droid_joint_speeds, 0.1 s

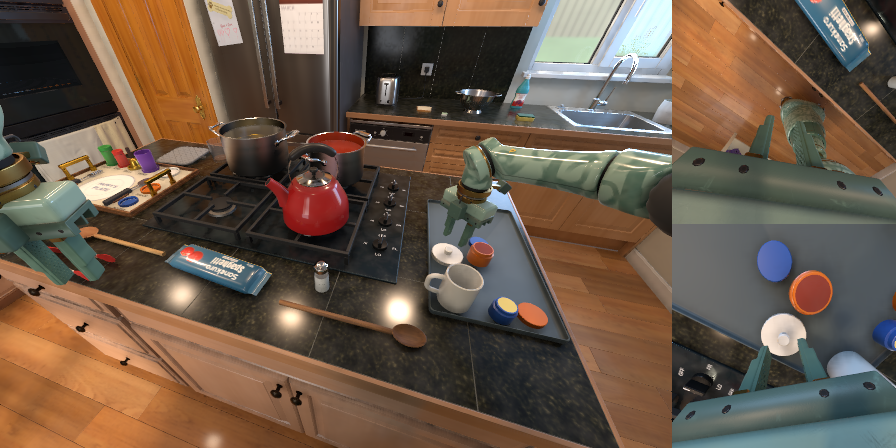R joints 103 47 -116 66 -103 89 -119, 559 -403 76, -1 -1 -100, -95 -32 1, 38. L joints 138 57 -121 113 147 -107 84, 413 288 249, -1 0 -100, 1 -100 0, 28. Torso joints 374. Base. Head -10 39. Camera 139 -15 507, 76 -13 -63, -17 -98 0

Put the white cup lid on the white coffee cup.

[0.00, -0.01, 0.00, -0.01, 0.00, 0.00, 0.00, 0.65, 0.00, 0.00, 0.00, -0.01, 0.00, 0.00, 0.00, 0.75, 0.000, 0.000, 0.000, 0.00, 0.00, 0.00]
